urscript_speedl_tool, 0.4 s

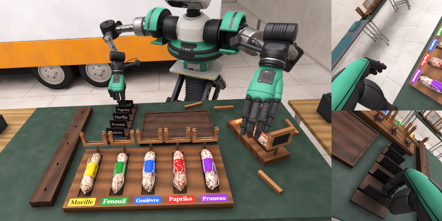R -246 609 965, 2 100 3, -6 3 -100, 0, tips 15 40 124, 23 55 125, 6 55 125, -10 40 60, -21 39 55. L 207 375 483, 0 100 0, 49 0 87, 96, tips 15 12 123, 21 -106 124, 4 -106 125, -13 -107 122, -28 -104 102. Base. Camera 1485, -3 57 82, 100 5 0

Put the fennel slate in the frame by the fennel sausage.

speedl(in_tool([0.002, 0.007, -0.058, 0.00, 0.00, 0.00]), a=5) # right
rq_move(255) # right
set_thumb([0.000, 0.000, 0.000]) # right
set_index([0.000, 0.000, 0.000]) # right
set_middle([0.000, 0.000, 0.000]) # right
set_ring([0.000, 0.001, -0.003]) # right
set_little([-0.001, 0.003, -0.006]) # right
speedl(in_tool([0.000, 0.000, 0.000, 0.00, 0.00, 0.00]), a=5) # left
rq_move(0) # left
set_thumb([0.000, 0.000, 0.000]) # left
set_index([0.000, 0.000, 0.000]) # left
set_middle([0.000, 0.000, 0.000]) # left
set_ring([0.000, 0.000, 0.000]) # left
set_little([0.000, 0.000, 0.000]) # left
set_base([0.000, 0.000, 0.000])
